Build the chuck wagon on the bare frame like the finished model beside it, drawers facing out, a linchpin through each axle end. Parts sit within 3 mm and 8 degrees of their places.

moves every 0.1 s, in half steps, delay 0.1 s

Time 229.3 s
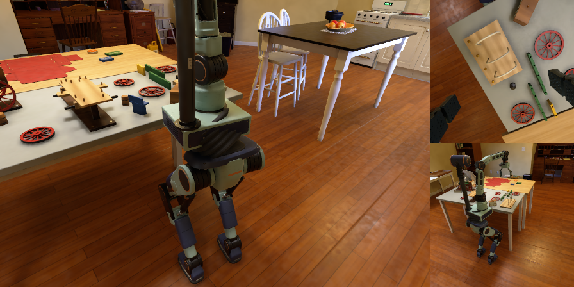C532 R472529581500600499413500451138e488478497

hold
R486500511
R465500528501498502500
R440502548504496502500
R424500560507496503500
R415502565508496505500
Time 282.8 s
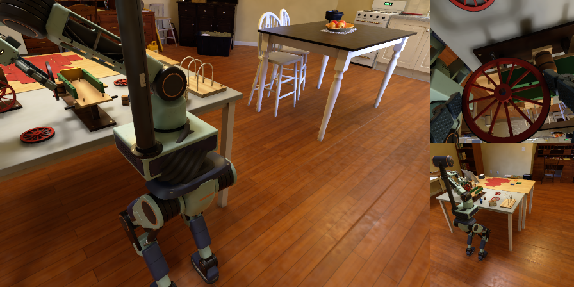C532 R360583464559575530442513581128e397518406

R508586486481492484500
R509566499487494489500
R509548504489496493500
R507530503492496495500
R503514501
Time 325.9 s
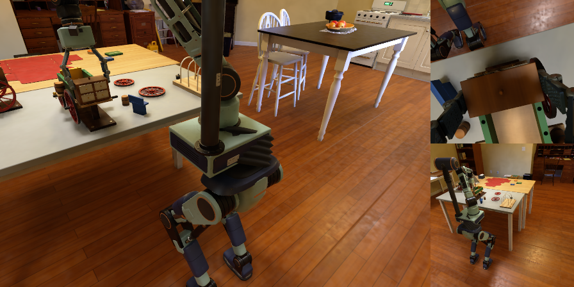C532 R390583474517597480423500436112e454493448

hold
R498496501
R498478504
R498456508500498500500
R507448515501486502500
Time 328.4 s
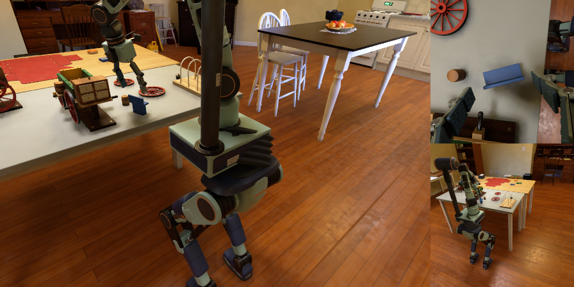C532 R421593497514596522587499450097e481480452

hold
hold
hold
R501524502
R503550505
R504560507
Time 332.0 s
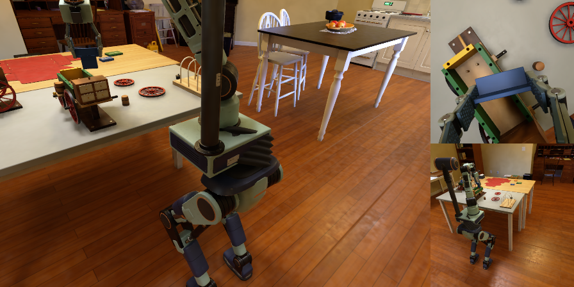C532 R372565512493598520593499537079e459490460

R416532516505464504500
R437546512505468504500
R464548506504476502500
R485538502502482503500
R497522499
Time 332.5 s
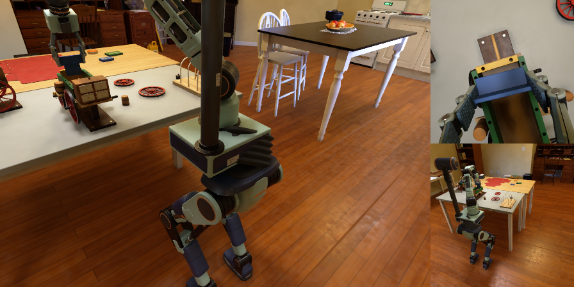C532 R355575515485597519578499563079e446501467

hold
hold
hold
R500506500
R500512500
R500518500
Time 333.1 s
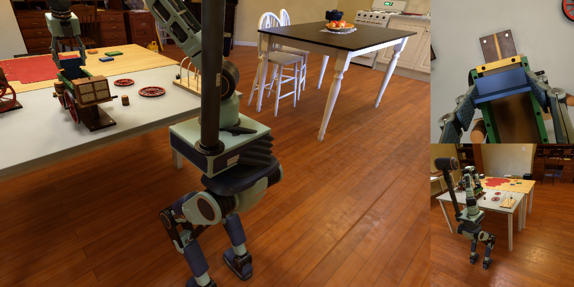C532 R355577515484597519577500564079e447500467

R500522500
R500522500
R500516500
R500510500
hold
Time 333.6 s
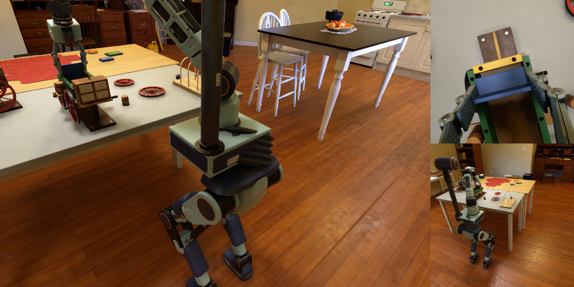C532 R355582515484597519577500564079e446501467

hold
R500504500502498499512
hold
R500502500500500500500
hold
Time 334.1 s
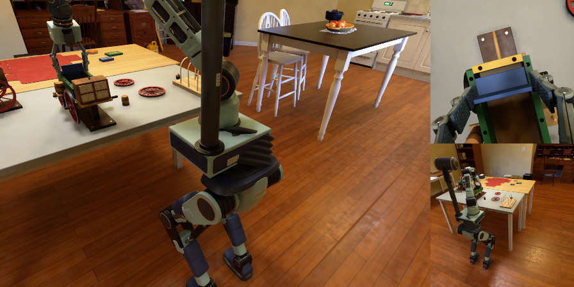C532 R355583515484597520576499565091e446501467

R502484499
R505458497
R511444496500502500500
R520452498500504500500e517484490
R539466502496514500500e526476489
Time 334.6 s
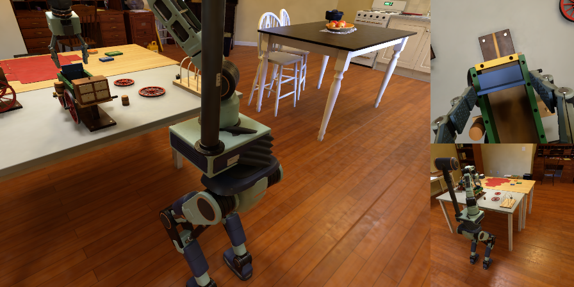C532 R356576514484597520577500564091e448499466

R568480508489528502500e540468492
R588492515485544502500e552462494
R603504515484556500500e554464496
R605518516483560499500e551470495
R603532515483560499500e542478496
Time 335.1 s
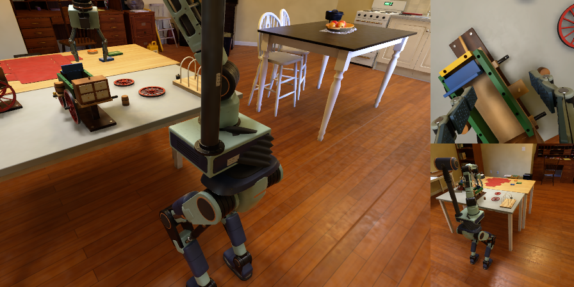C532 R378571517489598514595506531091e460490464

R594552516485562498460
R580570513484564496500
R559584509485562495500
R538594505487558494500
R522586501490550492500
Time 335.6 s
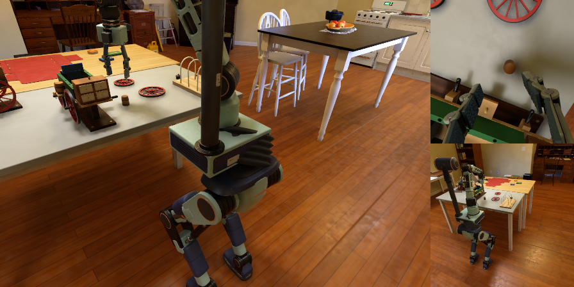C532 R400589521496600504596505471061e466487465

R507564500494538494500
R502538499496522498500
R500514500499508498500
hold
R500500500500500500500
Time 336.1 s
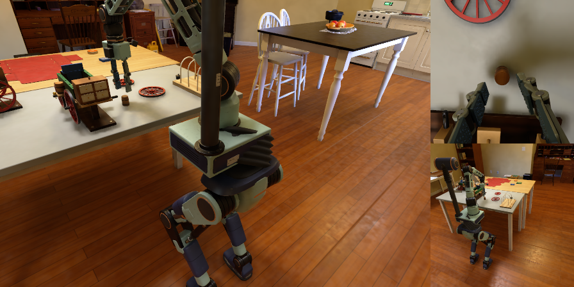C532 R402602521501600500586499449051e459492467

hold
hold
R500524500
R500552500e477514504
R500564500e474520507
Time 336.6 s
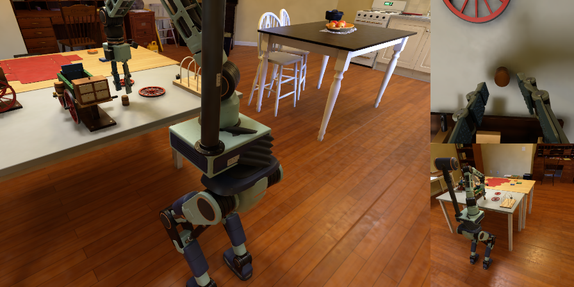C532 R402605521501600499586499448051e458492468

R500560500e477520509
R500542500e484514508
R499526498e489508504
R500512500
hold
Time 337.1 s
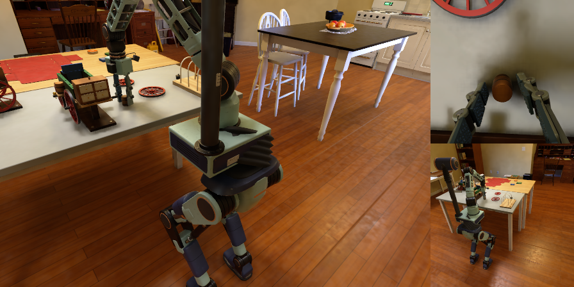C532 R402617520501600499586499449051e452497470

hold
R499498498500500500468
hold
R500500500
hold
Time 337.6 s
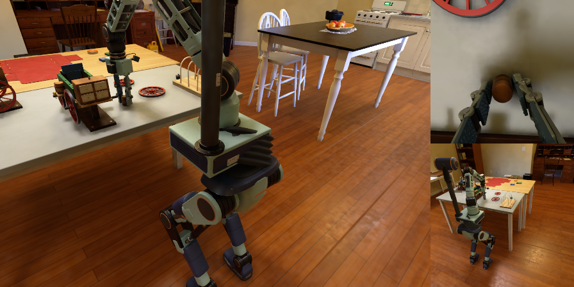C532 R402618521501600499586499449032e452497470

hold
hold
hold
hold
R500480500
R500456500500502500500
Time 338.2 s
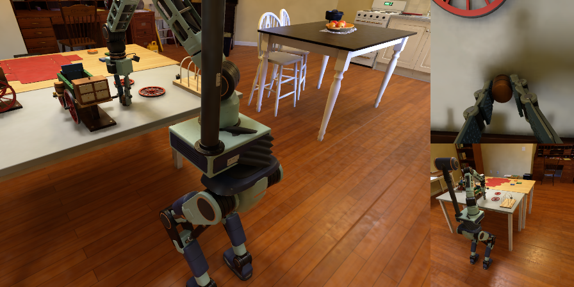C532 R402618521501600499586499449029e452497470

R497432499500508500500
R495420496500516500500
R489410493500520500500
R479412489500520500500
R466420483499520498500e501496478
